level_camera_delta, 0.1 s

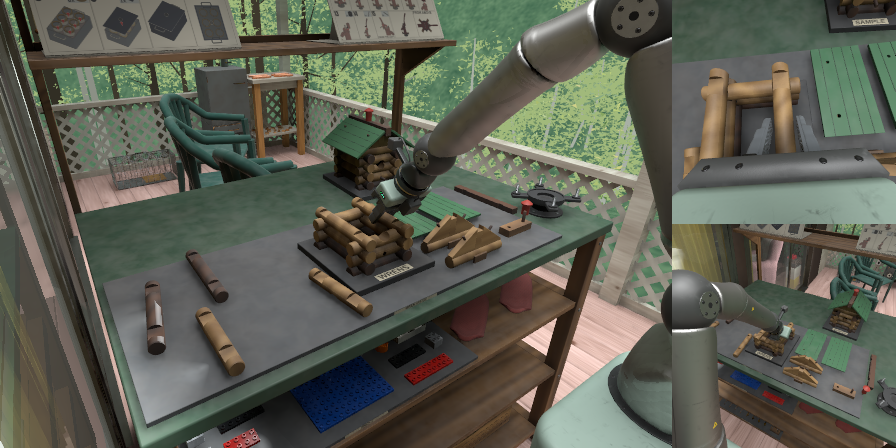R 102 404 862, -34 79 52, 83 0 55, 34. Camera 504, 0 44 90, 100 0 0

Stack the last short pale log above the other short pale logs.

R500492500500500500507
